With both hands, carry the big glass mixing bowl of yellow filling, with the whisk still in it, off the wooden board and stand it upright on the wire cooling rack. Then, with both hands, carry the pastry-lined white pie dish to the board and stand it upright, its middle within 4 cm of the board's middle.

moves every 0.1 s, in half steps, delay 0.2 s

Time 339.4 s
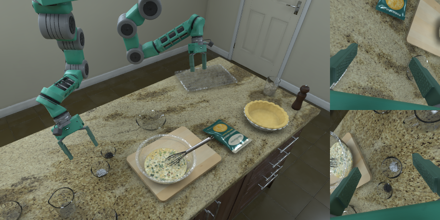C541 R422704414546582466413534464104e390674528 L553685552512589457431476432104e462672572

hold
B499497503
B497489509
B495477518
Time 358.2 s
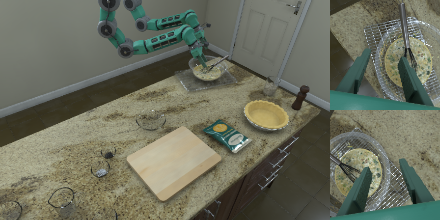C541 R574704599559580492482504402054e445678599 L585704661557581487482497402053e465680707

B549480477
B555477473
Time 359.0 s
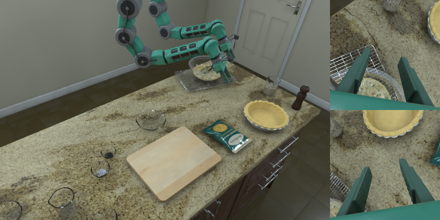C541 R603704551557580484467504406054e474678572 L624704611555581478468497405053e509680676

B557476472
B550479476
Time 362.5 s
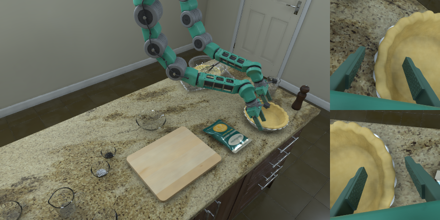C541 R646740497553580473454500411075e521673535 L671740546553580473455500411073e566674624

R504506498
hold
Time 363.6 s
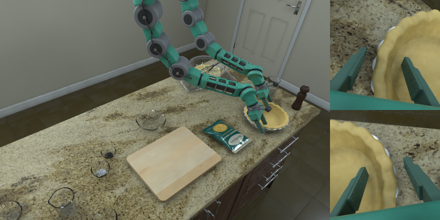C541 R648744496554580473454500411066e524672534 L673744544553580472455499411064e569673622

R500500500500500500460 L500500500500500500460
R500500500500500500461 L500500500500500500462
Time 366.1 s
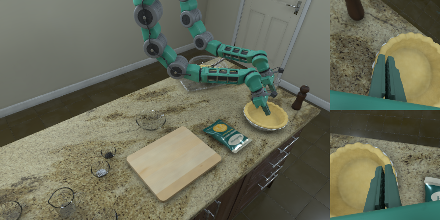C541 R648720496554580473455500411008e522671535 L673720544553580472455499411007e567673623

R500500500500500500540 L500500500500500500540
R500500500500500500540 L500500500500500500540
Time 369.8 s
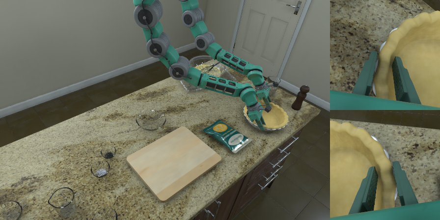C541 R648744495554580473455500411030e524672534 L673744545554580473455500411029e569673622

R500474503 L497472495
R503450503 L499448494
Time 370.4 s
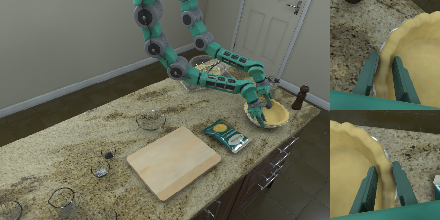C541 R647736495553580473454500411030e522672535 L673736545553580472455499411029e568673623

R507422501 L502422494
R509446502 L502446494
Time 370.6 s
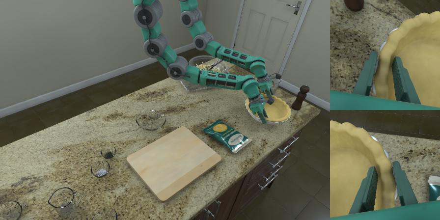C541 R647729495553580473455500411030e522672535 L673729545553580472455499411029e567673623

hold
R506486502
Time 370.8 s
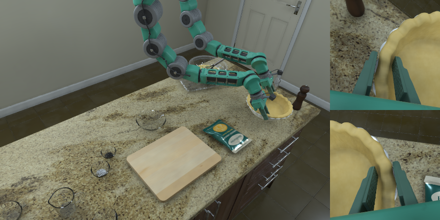C541 R647724495553580473455500411030e522671535 L673724545553580472455499411029e567673624

hold
hold
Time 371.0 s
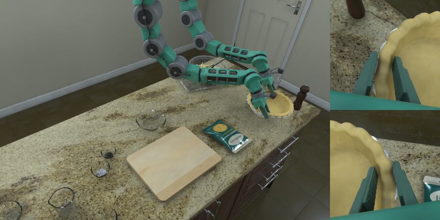C541 R647722495553580473455501411030e522671535 L673721545553580473455499411029e567673623

B499499500
B496494498
B492488496
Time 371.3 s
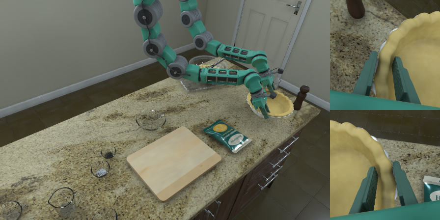C541 R647722495553580473455500411030e522671535 L673721545553580472455499411029e567673623

B487480495
B481473493
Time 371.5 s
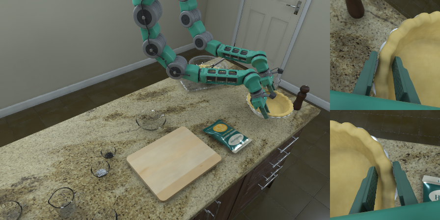C541 R646721494553580473454501411030e521671534 L672721544553580472455499411029e566673623

B476467491
B473462489
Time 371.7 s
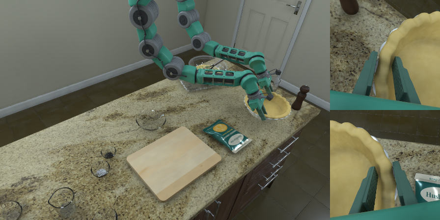C541 R640721490553580473454500411030e516671532 L666721540553580472454499411029e563673620

B470456488
B466451486
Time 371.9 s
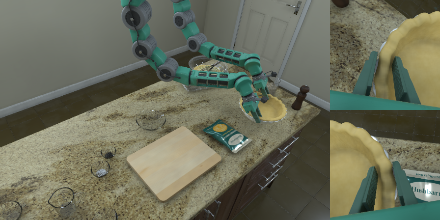C541 R630722484553580472452500412030e508671528 L657721534552580471453499412029e556673616

B463448485
L499490494 B460444484
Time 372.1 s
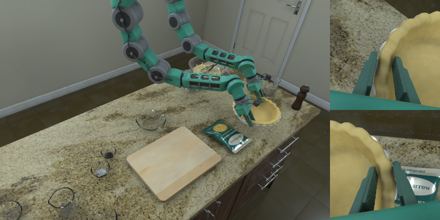C541 R622722479552580471451501413030e498671523 L649721528552580470451499413029e547673610

B459442484
B459441484
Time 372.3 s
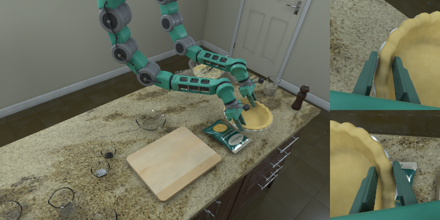C541 R603722467551580470449500414030e484671517 L632721516551580469449499414029e535673603

B458440483
B457440483
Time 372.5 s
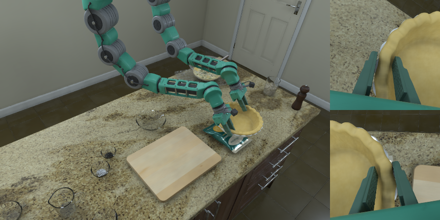C541 R591722460551580469447500415030e470671511 L621721508550580468448499415029e522673595

B458441484
B460443484
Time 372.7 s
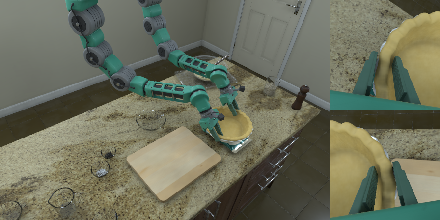C541 R574721451550580468445501416030e454671504 L605721498550580467445499416029e509673587

B461445485
B464449486
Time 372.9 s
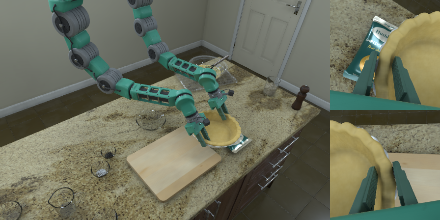C541 R553722441549580466443501418030e438671498 L586721486549580466443499418029e495673580

B467453487
R510488503 B471458488
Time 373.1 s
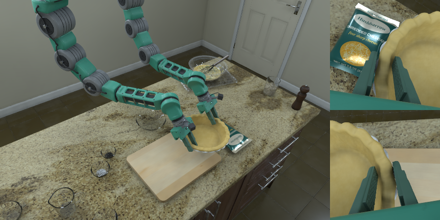C541 R537722433548580465441500419030e423671493 L570721478548580464441499419029e482673574

B475464489
B479470491
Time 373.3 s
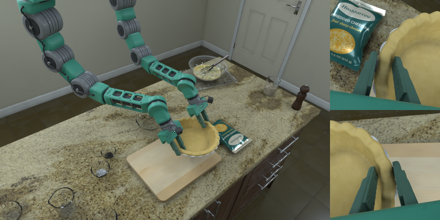C541 R524722427548580464439501420030e411671489 L558721471547580464440499420029e471673568

B483476493
B488483496
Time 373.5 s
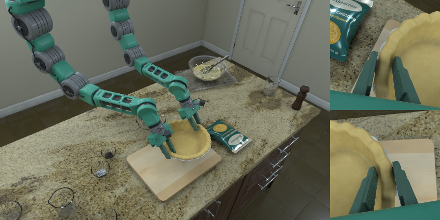C541 R513722422547580464438500421030e400671486 L548722466547580463438499421029e462673564

B493489497
hold
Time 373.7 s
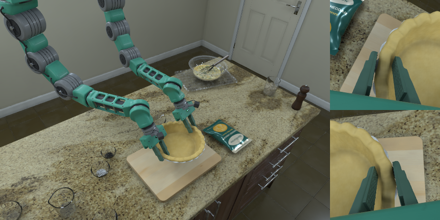C541 R508722420547580463438500422030e393671484 L543722464546580462438499422029e456673562

hold
hold
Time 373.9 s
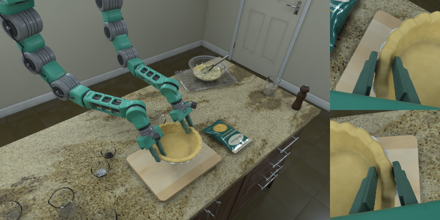C541 R504722418547580463437500422030e390671483 L540722462546580462438499422029e453673561

hold
hold
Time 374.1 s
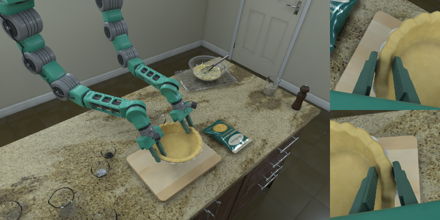C541 R505721418547580463437501422030e390671483 L540721462546580462438499422029e453673560

hold
hold
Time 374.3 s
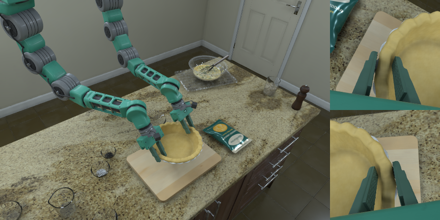C541 R505722418547580463437500422030e390671483 L540721462546580462438499422029e453673560

R507504501 L501506493
R508522499 L502524491
R508540499 L502540491
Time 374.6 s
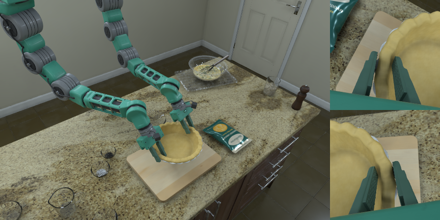C541 R505722418547580463437500422030e390671483 L540721462546580462437499422029e453673560

R508544499 L502544491
R508542499 L502542491
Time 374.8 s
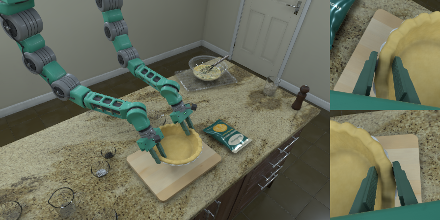C541 R505724418547580463437500422030e390671483 L540724462546580462437499422029e453673560

R508538499 L501538493
R507528501 L501530493
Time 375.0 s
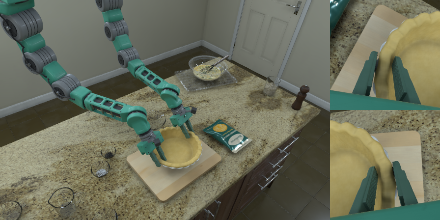C541 R505729418547580463437501422030e391672483 L540729461546580462437499422029e453673560

R507522501 L501524493
R507516501 L502518494
